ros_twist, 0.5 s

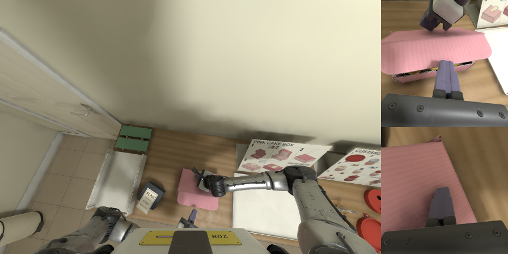R 212 -47 128, 21 46 -86, 91 -42 0, 0. L 47 -17 189, 77 -42 -49, -48 -88 0, 0. Base. Head 0 69. Camera 216 0 932, 36 0 -93, 0 -100 0

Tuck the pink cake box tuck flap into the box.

right_twist: {linear: {x: 0.000, y: 0.000, z: 0.000}, angular: {x: 0.00, y: 0.00, z: 0.00}}
right_gripper: {position: 0.000}
left_twist: {linear: {x: 0.035, y: -0.020, z: -0.076}, angular: {x: 0.01, y: 0.01, z: -0.01}}
left_gripper: {position: 0.000}
cmd_vel: {linear: {x: 0.000, y: 0.000}, angular: {z: 0.000}}
head: {pan: 0.00, tilt: 0.00}
